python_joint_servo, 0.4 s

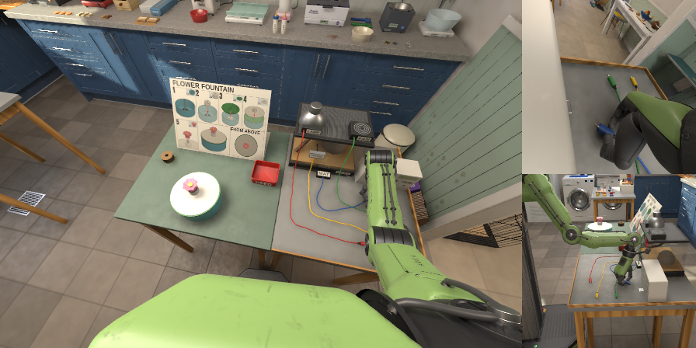R joints 27 20 63 -109 131, 478 -380 0, 16 14 -98, -79 -58 -21, 3, tips 18 33 107, 19 57 107, 6 44 65, -10 41 58. Torso joints 783. Base. Camera 118 8 704, 54 5 -84, 10 -100 0
arm.servo_j([0.472, 0.344, 1.097, -1.906, 2.291])
arm.gripper.move(0.003)
arm.move_thumb(0.018, 0.033, 0.107)
arm.move_index(0.019, 0.057, 0.107)
arm.move_middle(0.006, 0.044, 0.065)
arm.move_ring(-0.010, 0.041, 0.058)
torso.move(0.783)
base.move(0.000, 0.000, 0.000)

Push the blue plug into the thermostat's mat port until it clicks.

arm.servo_j([0.561, 0.363, 0.884, -1.932, 2.557])
arm.gripper.move(0.000)
arm.move_thumb(0.018, 0.042, 0.101)
arm.move_index(0.020, 0.049, 0.104)
arm.move_middle(0.006, 0.045, 0.063)
arm.move_ring(-0.010, 0.042, 0.057)
